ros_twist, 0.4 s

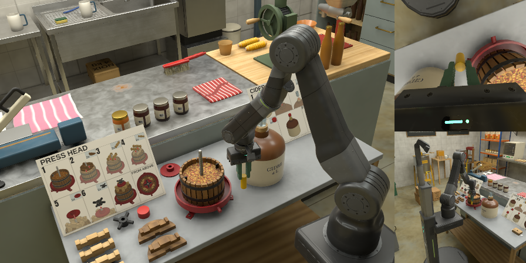R 448 144 924, 0 0 -100, 17 99 0, 21. Base. Camera -474 692 1828, 77 -32 -55, -42 -90 -7

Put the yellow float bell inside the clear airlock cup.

twist: {linear: {x: 0.079, y: -0.090, z: 0.189}, angular: {x: -0.01, y: 0.00, z: -0.17}}
gripper: {position: 0.000}
cmd_vel: {linear: {x: 0.000, y: 0.000}, angular: {z: 0.000}}
